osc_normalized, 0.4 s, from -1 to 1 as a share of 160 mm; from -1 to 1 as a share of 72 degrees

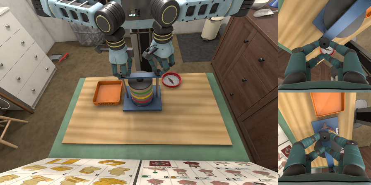R 472 -72 1021, 0 0 -100, -98 18 0, 19, tips 18 -17 130, 19 18 131, -19 6 127, -19 -5 126. L 454 80 1023, 0 0 -100, -71 -70 0, 19, tips 18 17 131, 19 -18 131, -19 -7 127, -19 4 127. Base. Camera 853 37 1404, -58 -9 -81, -3 100 -9

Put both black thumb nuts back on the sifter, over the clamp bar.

[0.058, -0.066, -0.001, -0.001, 0.004, -0.693, 0.92, 0.000, 0.000, 0.000, 0.000, 0.000, 0.000, 0.000, 0.000, 0.000, 0.000, 0.000, 0.000, 0.099, 0.023, -0.001, 0.006, 0.001, -0.690, 0.93, 0.000, 0.000, 0.000, 0.000, 0.000, 0.000, 0.000, 0.000, 0.000, 0.000, 0.000, 0.000, 0.000, 0.000, 0.000]
